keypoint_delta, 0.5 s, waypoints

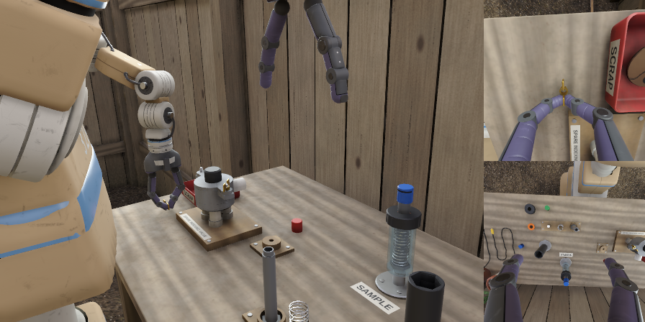R 64 80 514, 0 100 0, -49 0 87, 126, tips 0 -74 146, 0 74 147. L -218 445 986, 0 100 0, 88 0 48, 0, tips 0 7 145, 0 -8 146. Base. Camera 1296, -2 33 95, 100 6 0

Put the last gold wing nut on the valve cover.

R500500500 L540410491500500498500500498t500490495i500516492 B500500500
